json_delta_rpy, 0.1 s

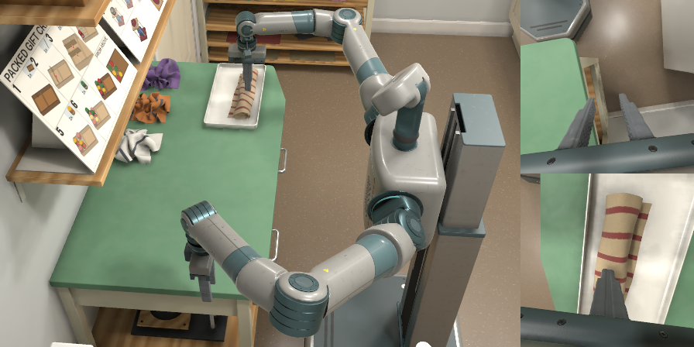R 537 -617 848, 1 -1 -100, 100 0 1, 0. L 531 326 897, -1 0 -100, 1 100 0, 44. Base. Camera 289 1256 2195, 8 -72 -69, -100 -10 -2

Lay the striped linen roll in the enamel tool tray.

{}
